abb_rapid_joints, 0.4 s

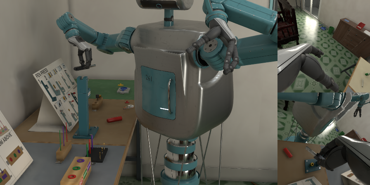R joints -46 67 82 124 132 -107 -66, 229 -398 284, -2 1 -100, -8 100 1, 6, tips 15 35 124, 23 56 126, 6 57 125. L joints 49 102 10 143 -92 115 -12, 347 427 441, 78 -1 -62, 25 -91 33, 96, tips 15 12 123, 21 -106 124, 4 -106 125. Torso joints 257. Base. Camera 1177 1137 628, -62 -75 -25, -77 64 0
T_ROB_R: MoveAbsJ [-45.8,67.5,81.7,124.1,131.9,-107.1,-65.8], vmax, fine, tool0;
T_ROB_R: g_MoveTo 6.3;
T_ROB_R: Set_thumb [15.5,35.4,123.9];
T_ROB_R: Set_index [23.3,56.3,125.5];
T_ROB_R: Set_middle [6.2,57.1,124.7];
T_ROB_L: MoveAbsJ [48.9,101.8,10.2,142.8,-92.0,115.2,-12.0], vmax, fine, tool0;
T_ROB_L: g_MoveTo 96.0;
T_ROB_L: Set_thumb [15.1,11.9,123.1];
T_ROB_L: Set_index [21.2,-105.6,124.2];
T_ROB_L: Set_middle [4.1,-106.2,125.3];
Set_torso [256.8];
Set_base [0.0,0.0,0.0];

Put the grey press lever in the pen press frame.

T_ROB_R: MoveAbsJ [-46.6,87.0,74.0,124.9,137.8,-101.5,-78.2], vmax, fine, tool0;
T_ROB_R: g_MoveTo 0.0;
T_ROB_R: Set_thumb [19.0,57.2,115.0];
T_ROB_R: Set_index [20.8,42.8,119.8];
T_ROB_R: Set_middle [5.5,47.5,120.0];
T_ROB_L: MoveAbsJ [49.1,101.6,10.0,142.7,-92.1,115.3,-12.1], vmax, fine, tool0;
